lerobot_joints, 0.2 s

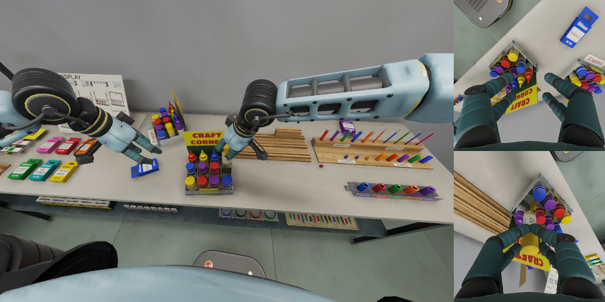R joints 118 18 -111 108 -79 55 125, 433 47 217, 21 26 -94, -78 62 0, 0, tips 18 -6 130, 19 7 131, -19 23 131, -19 -21 131. L joints 84 97 -67 140 -80 79 102, 364 281 256, 29 -21 -93, 53 84 -2, 45, tips 18 31 131, 19 -31 131, -19 -31 131, -19 31 131. Torso joints 662. Base. Camera 128 13 596, 62 9 -78, 15 -99 0
{"right_j1.pos": 118.4, "right_j2.pos": 18.3, "right_j3.pos": -111.4, "right_j4.pos": 107.9, "right_j5.pos": -78.7, "right_j6.pos": 55.0, "right_j7.pos": 124.5, "right_grip.pos": 0, "right_thumb_x.pos": 18.4, "right_thumb_y.pos": -5.7, "right_thumb_z.pos": 130.2, "right_index_x.pos": 18.6, "right_index_y.pos": 7.4, "right_index_z.pos": 130.7, "right_middle_x.pos": -18.6, "right_middle_y.pos": 22.7, "right_middle_z.pos": 130.8, "right_ring_x.pos": -18.6, "right_ring_y.pos": -21.2, "right_ring_z.pos": 131.0, "left_j1.pos": 83.7, "left_j2.pos": 97.3, "left_j3.pos": -66.9, "left_j4.pos": 139.7, "left_j5.pos": -79.7, "left_j6.pos": 79.3, "left_j7.pos": 101.6, "left_grip.pos": 41, "left_thumb_x.pos": 18.3, "left_thumb_y.pos": 30.7, "left_thumb_z.pos": 130.8, "left_index_x.pos": 18.6, "left_index_y.pos": -30.9, "left_index_z.pos": 130.8, "left_middle_x.pos": -18.6, "left_middle_y.pos": -30.6, "left_middle_z.pos": 131.0, "left_ring_x.pos": -18.6, "left_ring_y.pos": 30.5, "left_ring_z.pos": 130.7, "t1.pos": 662.4, "forward.pos": 0.0, "left.pos": 0.0, "turn_left.pos": 0.0}

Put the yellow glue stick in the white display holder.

{"right_j1.pos": 117.5, "right_j2.pos": 17.8, "right_j3.pos": -112.4, "right_j4.pos": 107.7, "right_j5.pos": -80.1, "right_j6.pos": 53.9, "right_j7.pos": 125.3, "right_grip.pos": 0, "right_thumb_x.pos": 18.4, "right_thumb_y.pos": -3.1, "right_thumb_z.pos": 129.2, "right_index_x.pos": 18.6, "right_index_y.pos": 4.2, "right_index_z.pos": 128.7, "right_middle_x.pos": -18.6, "right_middle_y.pos": 18.6, "right_middle_z.pos": 129.9, "right_ring_x.pos": -18.6, "right_ring_y.pos": -17.3, "right_ring_z.pos": 130.1, "left_j1.pos": 83.7, "left_j2.pos": 97.3, "left_j3.pos": -66.9, "left_j4.pos": 139.7, "left_j5.pos": -79.7, "left_j6.pos": 79.3, "left_j7.pos": 101.6, "left_grip.pos": 40, "left_thumb_x.pos": 18.3, "left_thumb_y.pos": 31.3, "left_thumb_z.pos": 130.8, "left_index_x.pos": 18.6, "left_index_y.pos": -31.2, "left_index_z.pos": 130.9, "left_middle_x.pos": -18.6, "left_middle_y.pos": -30.6, "left_middle_z.pos": 131.0, "left_ring_x.pos": -18.6, "left_ring_y.pos": 30.1, "left_ring_z.pos": 130.7, "t1.pos": 662.4, "forward.pos": 0.0, "left.pos": 0.0, "turn_left.pos": 0.0}
